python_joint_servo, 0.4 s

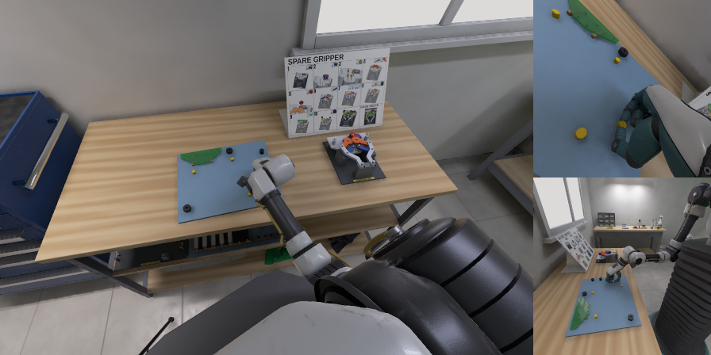R joints 6 6 95 -1 -61 11, 488 -281 806, 4 0 -100, 99 -16 4, 2, tips 18 33 106, 19 57 107, 6 44 72, -10 40 64, -21 39 58. Torso joints 400. Base. Head -31 53. Camera 60 -42 1494, 51 -31 -80, -52 -85 0
arm.servo_j([0.098, 0.100, 1.661, -0.020, -1.067, 0.194])
arm.gripper.move(0.002)
arm.move_thumb(0.018, 0.033, 0.106)
arm.move_index(0.019, 0.057, 0.107)
arm.move_middle(0.006, 0.044, 0.072)
arm.move_ring(-0.010, 0.040, 0.064)
arm.move_little(-0.021, 0.039, 0.058)
torso.move(0.400)
base.move(0.000, 0.000, 0.000)
head.move(-0.548, 0.922)

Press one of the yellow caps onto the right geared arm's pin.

arm.servo_j([0.106, 0.105, 1.713, -0.015, -1.126, 0.192])
arm.gripper.move(0.001)
arm.move_thumb(0.019, 0.039, 0.104)
arm.move_index(0.020, 0.051, 0.105)
arm.move_middle(0.007, 0.044, 0.068)
arm.move_ring(-0.010, 0.040, 0.061)
arm.move_little(-0.020, 0.040, 0.054)
head.move(-0.547, 0.922)
